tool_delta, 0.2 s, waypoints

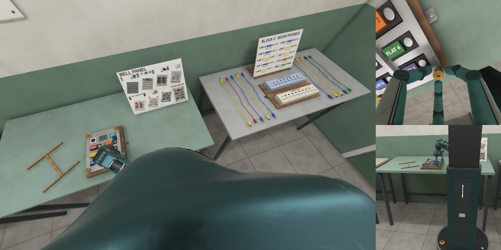R -403 796 194, 0 100 0, 78 0 -62, 31, tips 0 -24 152, 21 12 152, -20 12 152. Base. Head -17 62. Camera 1707, 0 88 47, 100 0 0

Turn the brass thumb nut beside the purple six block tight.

R499501501500499501489t500506500i494497500m505497500 B500500500 E500500
